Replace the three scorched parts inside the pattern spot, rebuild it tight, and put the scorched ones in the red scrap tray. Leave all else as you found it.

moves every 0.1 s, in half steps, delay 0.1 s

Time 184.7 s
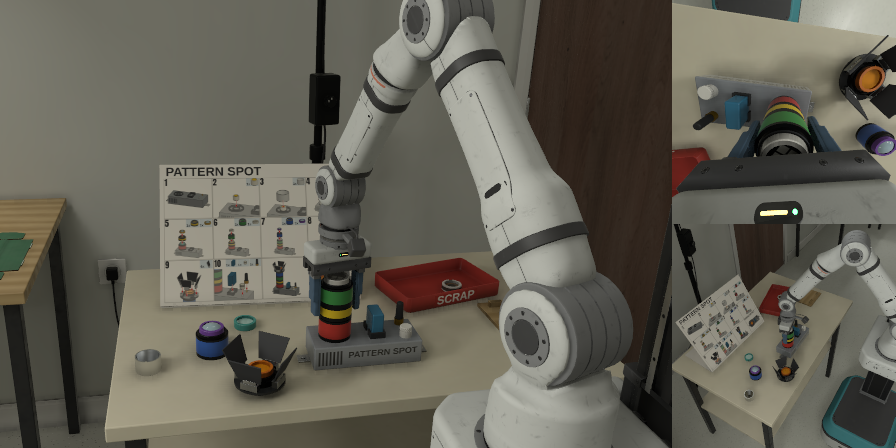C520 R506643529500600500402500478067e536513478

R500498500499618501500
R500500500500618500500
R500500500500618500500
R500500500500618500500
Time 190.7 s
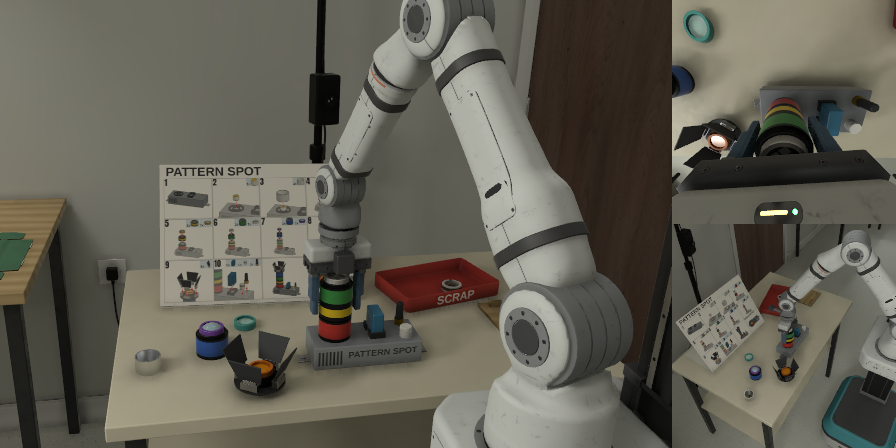C520 R506643529500600500595500532066e536512477

R500500500500544500500
R500500500499586501500
R500498500499610501500
R501498499500614500500
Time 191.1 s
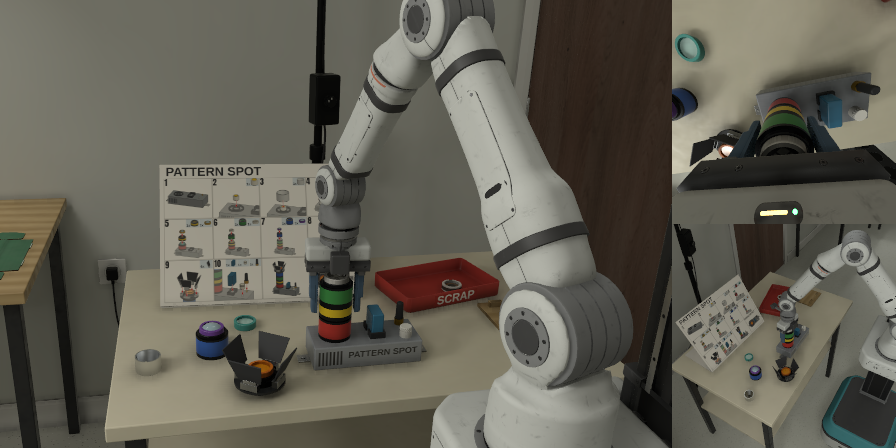C520 R506643529500600500600500492066e536512478

R500500500500614500500
R499500499500608500500
R500500500499570501500
R500500500500528500500
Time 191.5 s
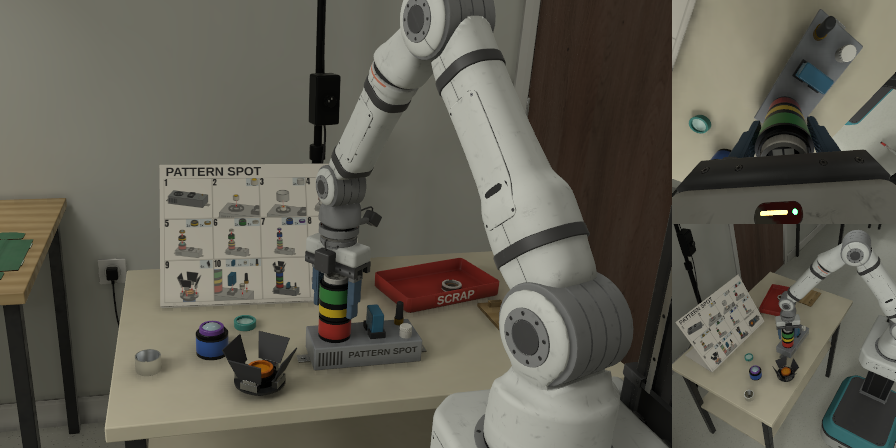C520 R506643529500600500566500425066e536512477

hold
R500500500
R500498500500500500460
R500498500500500500460
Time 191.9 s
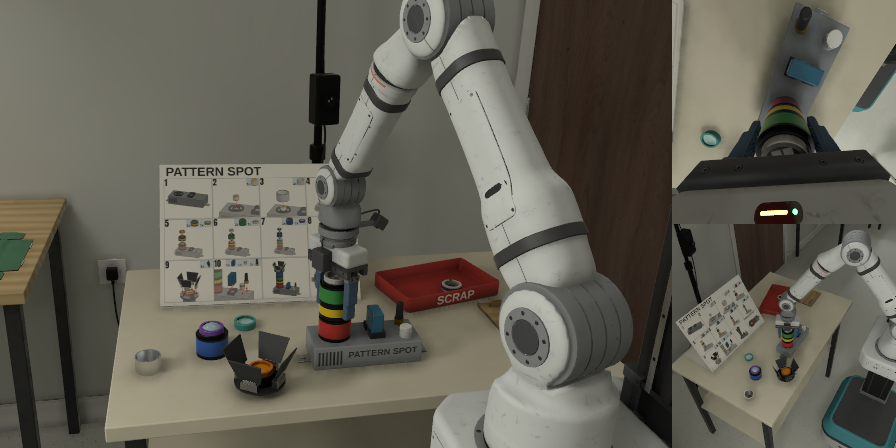C520 R506643529500600500562500422066e536512477

R500500500500500500460
R499500501500500500460
R499500501500492500490
R499498501500454500490
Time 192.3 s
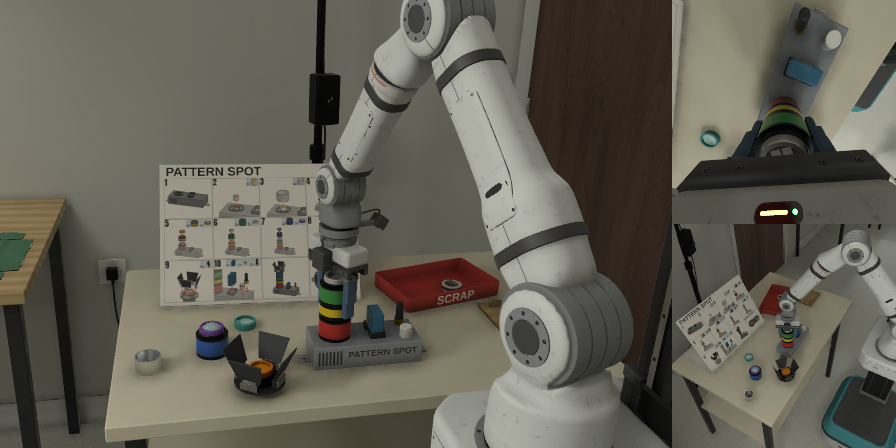C520 R506643529500600500562500422059e536512477

R499498501500414500490
R499498501500390500500
R499498501500384500500
R500498500500384500500
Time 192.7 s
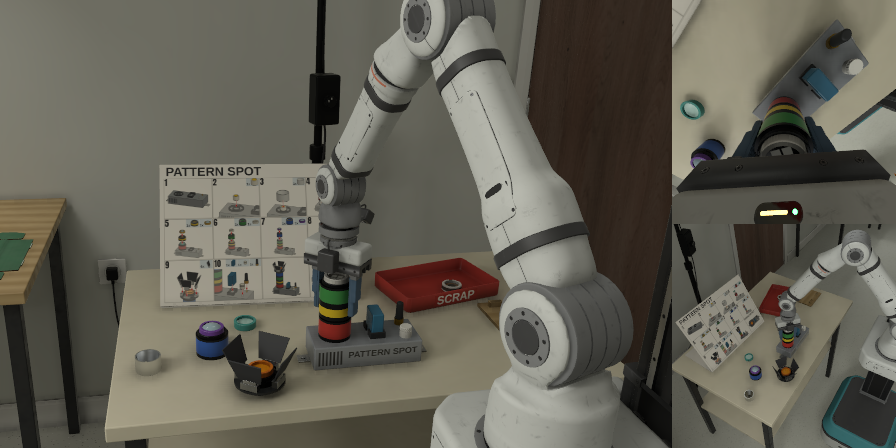C520 R506643529500600500596500471059e536512477

R500498500500392500500
R500496500500430500500
R500494500
hold
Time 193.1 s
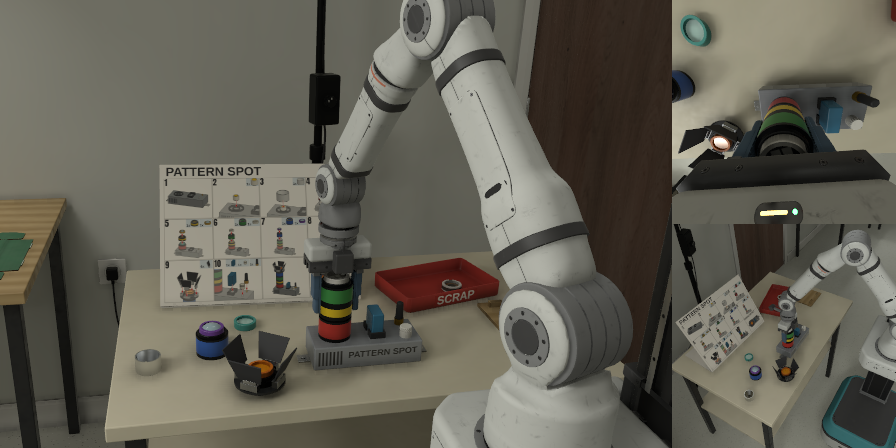C520 R506642529500600500595500531059e537512477

hold
R500498500
hold
R500494500
R500474500500510500500
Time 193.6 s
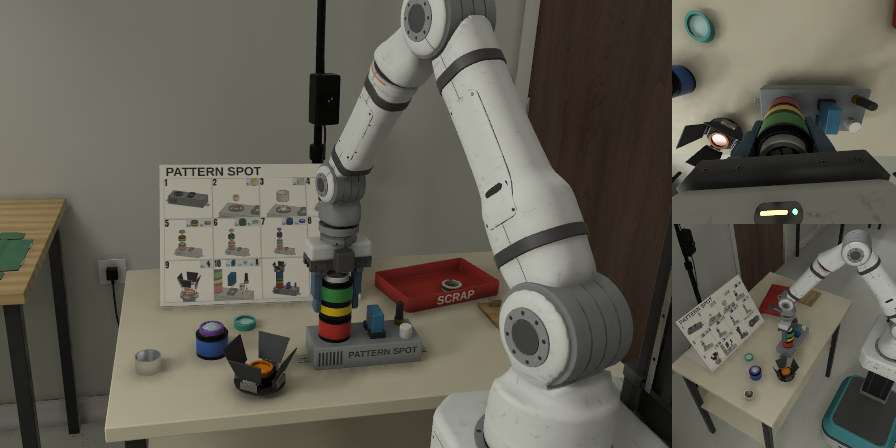C520 R506642529500600500595500531059e537512477

R497454503500526500500
R493448513500560500500
R485458524500594500500
R478476537500614500500
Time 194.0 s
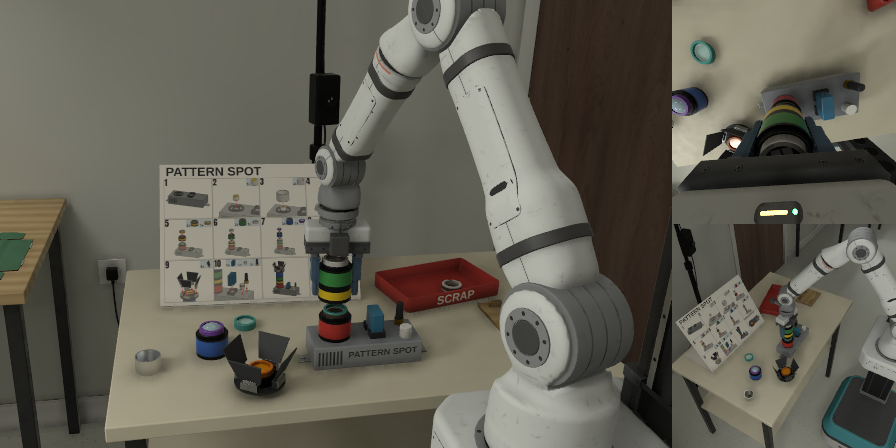C520 R505633531500600500600500492059e539509474

R474492542500618500500
R471508545500618500500
R472518547500618500500
R472526547500618500500
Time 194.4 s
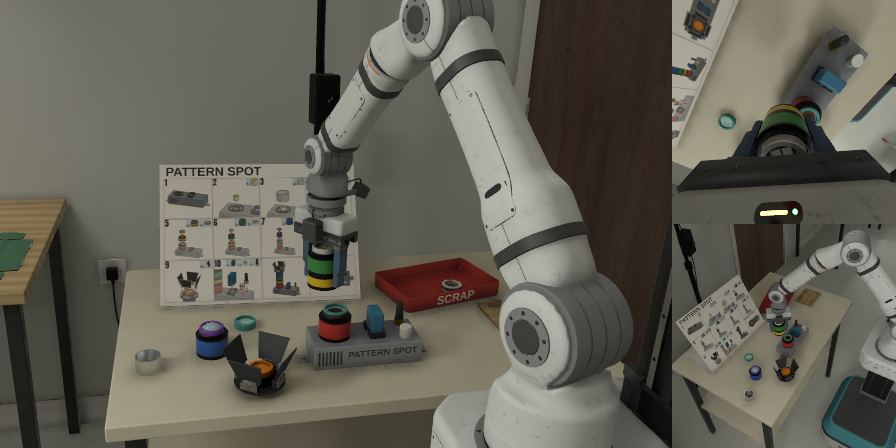C520 R499634540500600500561500421059e535515479

R470532549500618500500
R470542549500618500500
R472550547501618501500
R474560545501618501500
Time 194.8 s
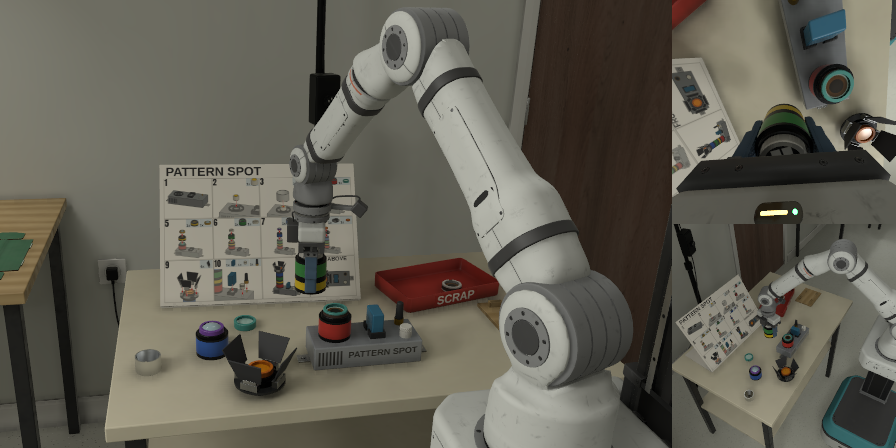C520 R493642550501600500482500402059e530525488

R476566540501616501500
R481574529500606500500
R486574520500590500500
R495564509501556501500
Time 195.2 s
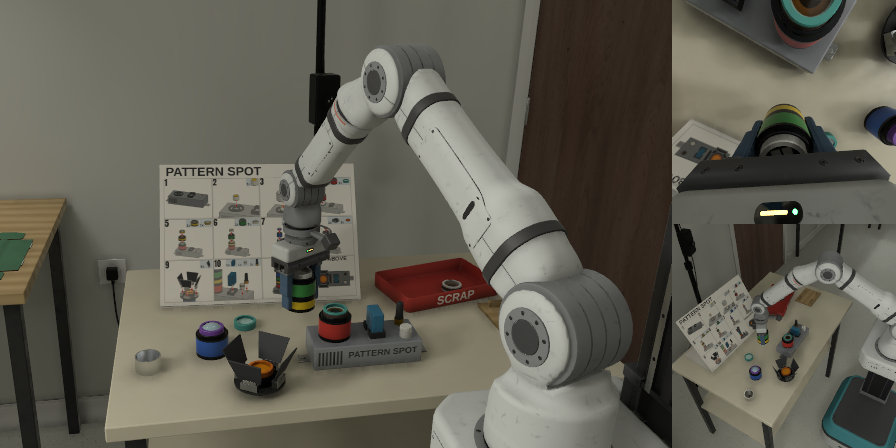C520 R489657557501600500420500440059e525538496

R499548504501524501500
R501532499
R500518500
R500508500
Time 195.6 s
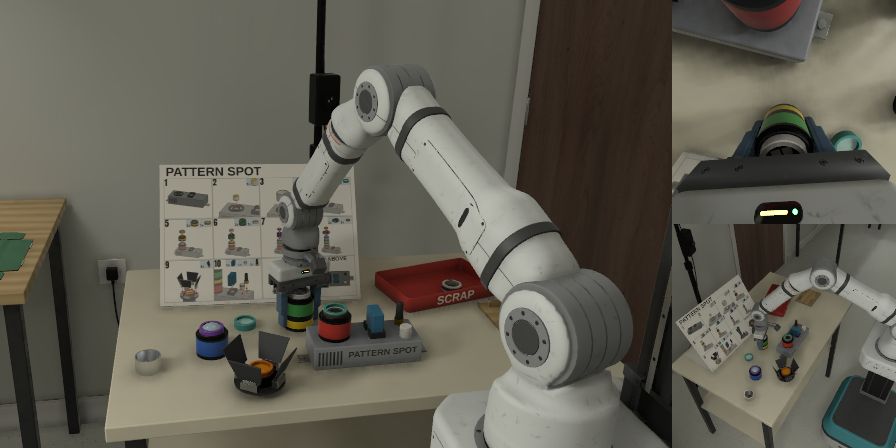C520 R489665557500600500414500449059e523542499

hold
hold
R500506500499500501510
R500506500499500501508
hold
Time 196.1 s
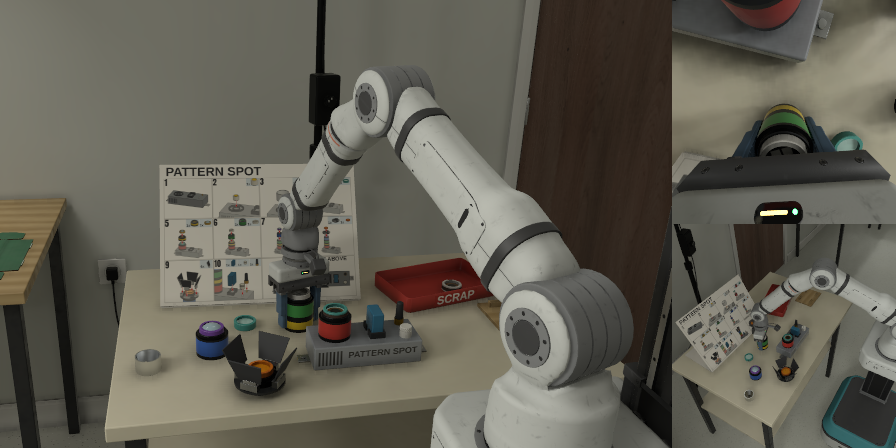C520 R489665557500600500414500449063e523543499

hold
R501482499
R500456500
R500428500
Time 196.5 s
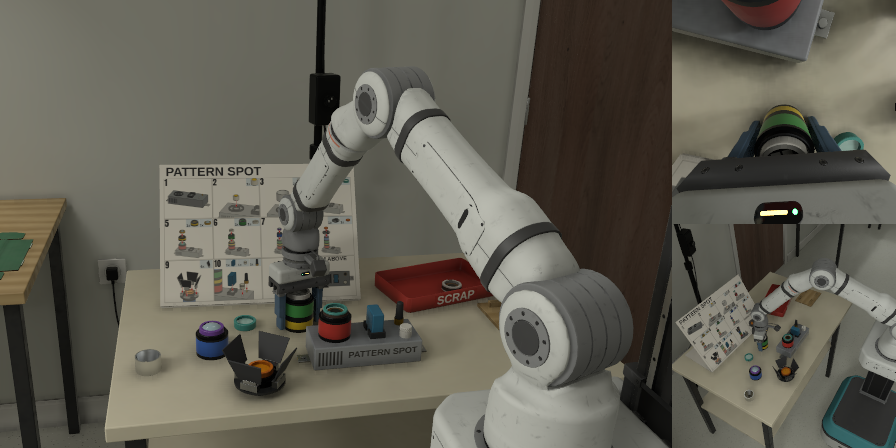C520 R489664557500600499414500449067e524541498

R501412499
R501410499500506500500
R501414499500518500500
R505428491500546500500
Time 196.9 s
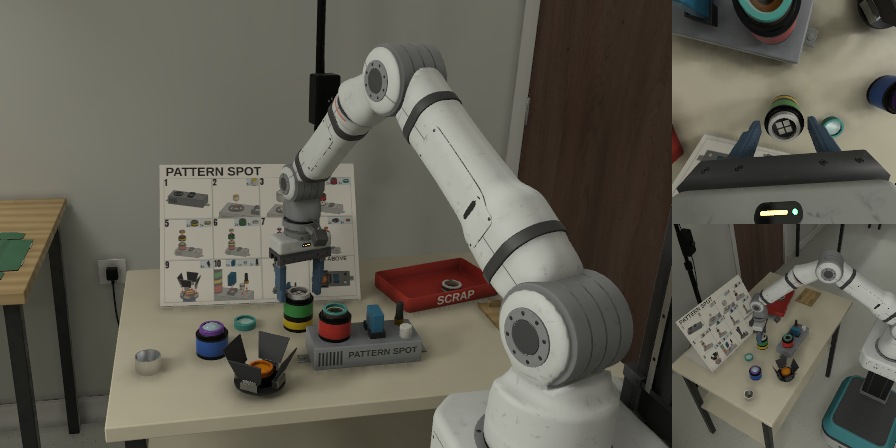C520 R489646557500600500413500451067e527531492

R511446480500582500500
R519462468500606500500
R523472461499616499500
R527478457497618500500
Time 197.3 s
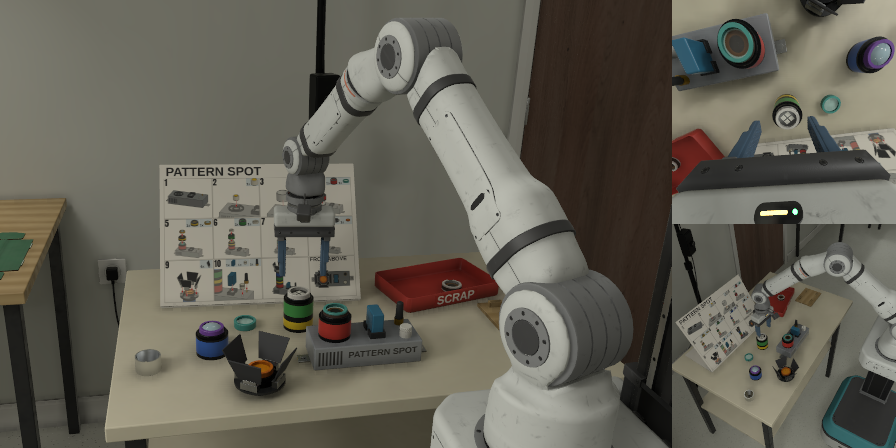C520 R492636553500600500400500508067e531522486

R527484454499618501500
R530488451500618500500
R530490451500618500500
R528496453499618501500
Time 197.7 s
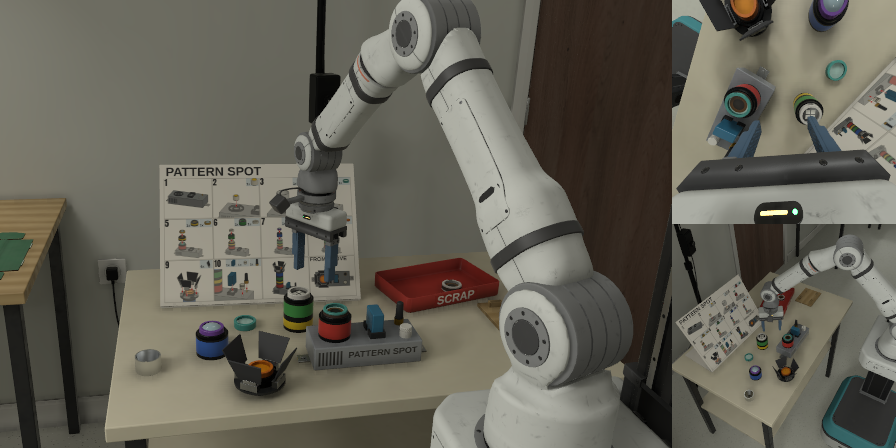C520 R498633543500600500440500580067e535515480

R528500453499618501500
R527506454499616499500
R526512458499616499500
R522522465500612500500
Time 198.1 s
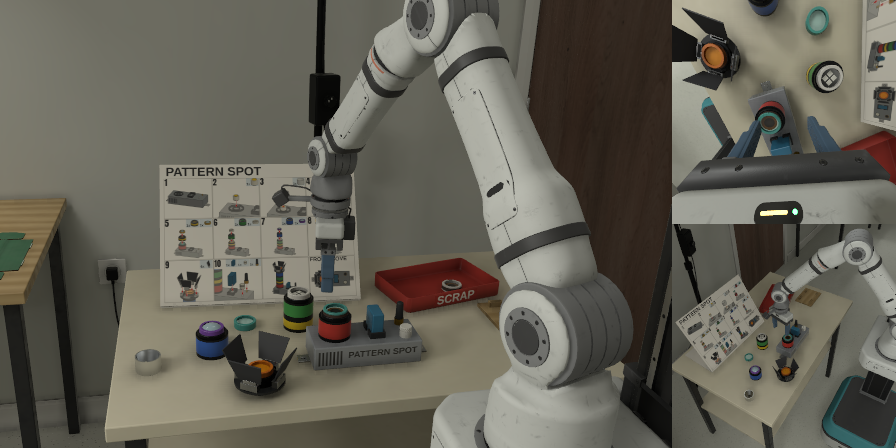C520 R503633534500600500518500598067e538510475

R516536474500604500500
R509542484500578500500
R503544494500538500500
R501534499500510500500
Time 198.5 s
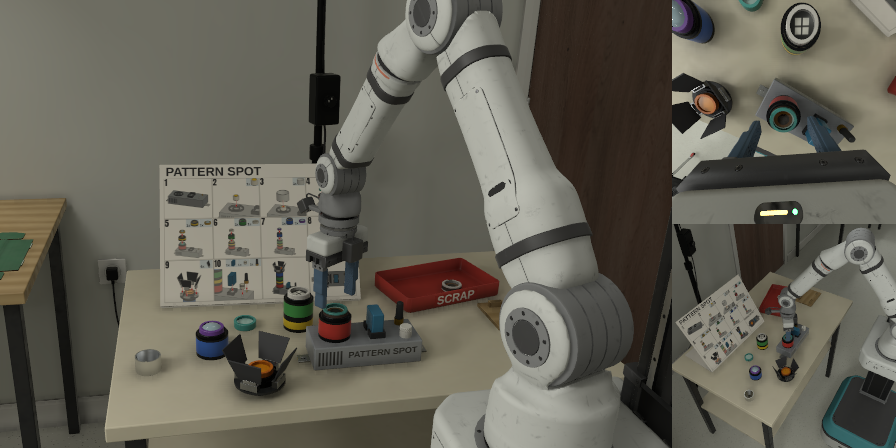C520 R506640529500600500573500568067e537512477

R500516500
R500504500
hold
hold
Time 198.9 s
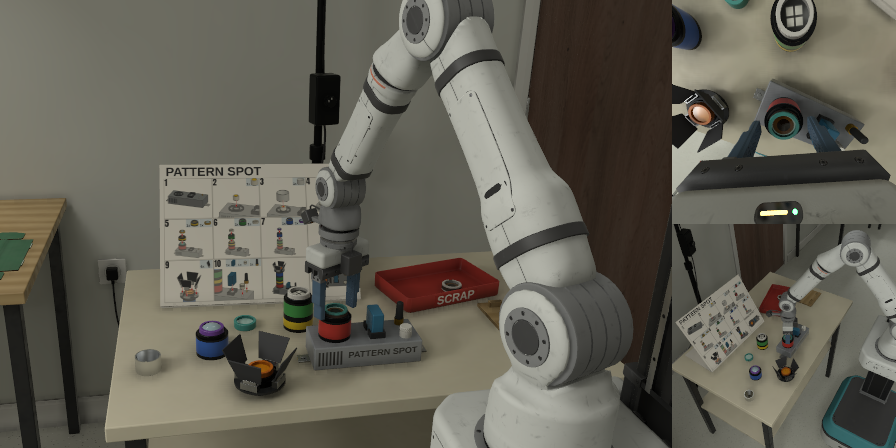C520 R506644529500600500574500568067e536513478

R500500500500500500475
hold
hold
hold
hold
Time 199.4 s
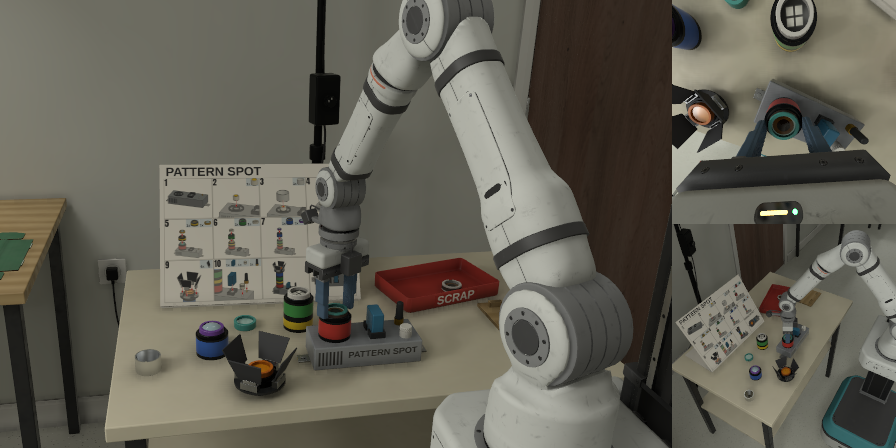C520 R506644529500600500574500567044e536513478

hold
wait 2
R500476500499496501500
R504456507499488501500
R522446526500474500500
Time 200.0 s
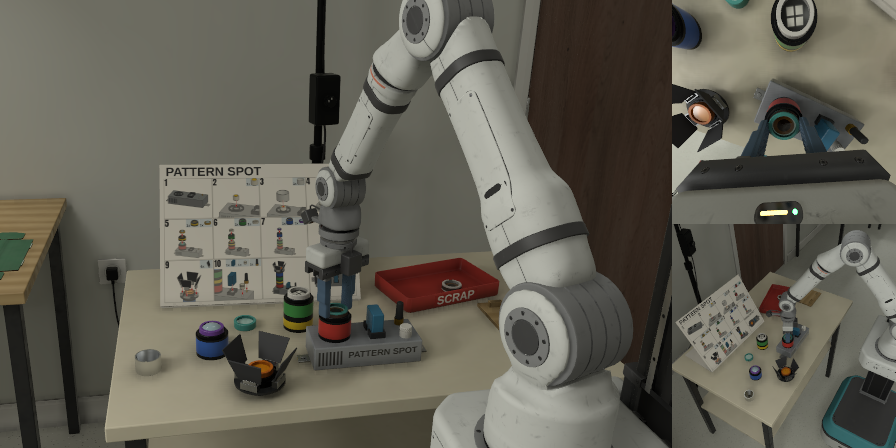C520 R506641529500600500572501569043e538511476

R541454550500462500500
R557468574500458500500
R569480587500458500500
R576490594501460499500
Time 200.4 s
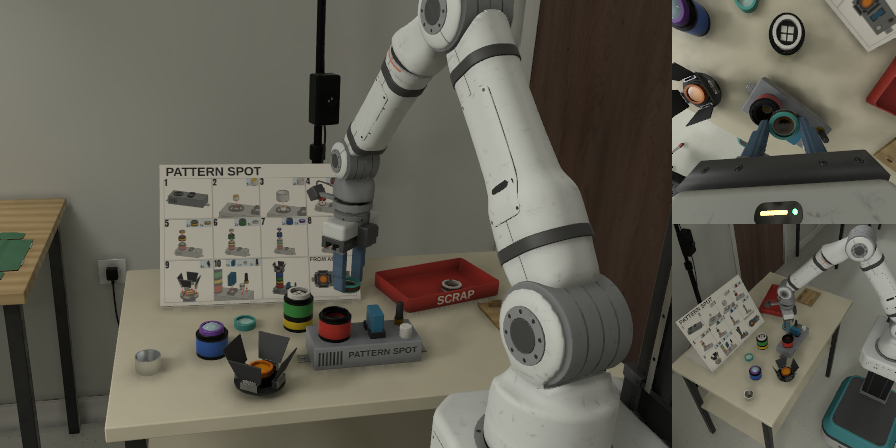C520 R515633540499600500552501585043e544511479

R576496597501462499500
R576502597501462499500
R575508596500462500500
R576512594500462500500
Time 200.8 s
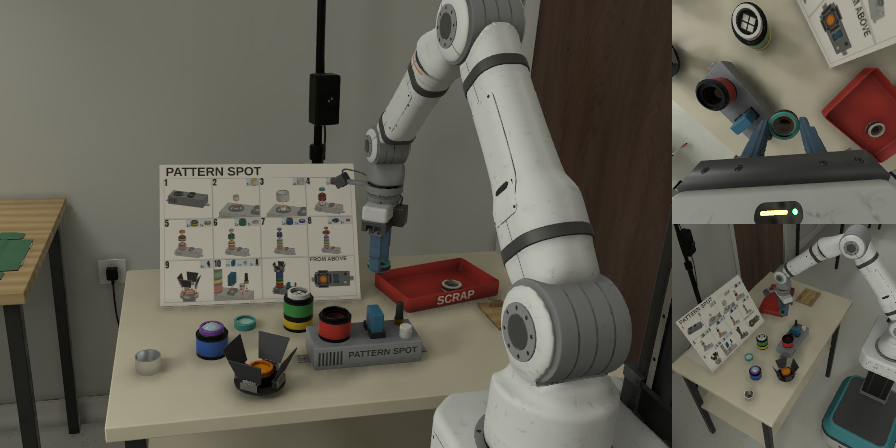C520 R531632560500600500527500596043e551518491

R576516594501462499500
R575520596501460499500
R573526594501456499500
R572532590501452501500
